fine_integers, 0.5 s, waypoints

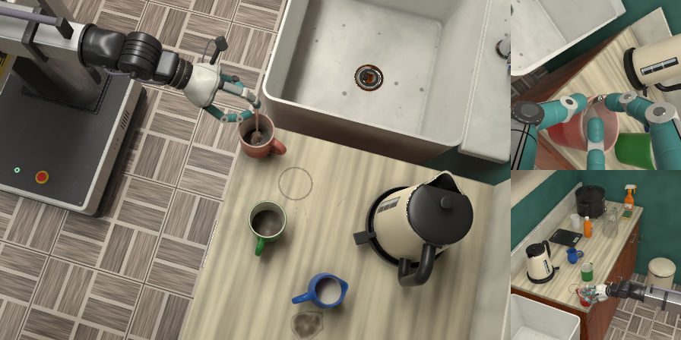R 12 794 127, -4 86 -51, 89 27 38, 22, tips 0 -19 146, 16 10 146, -16 9 146. Camera 378 922 1074, -24 -8 -97, -28 96 -1
1214,79411,12674,-11884,-20154,-11161,2170,0,-1896,14637,1637,958,14620,-1616,926,14614

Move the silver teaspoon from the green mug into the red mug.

1445,73304,14325,-11510,-19559,-11808,3370,0,-2618,14644,2235,1278,14617,-2247,1252,14616
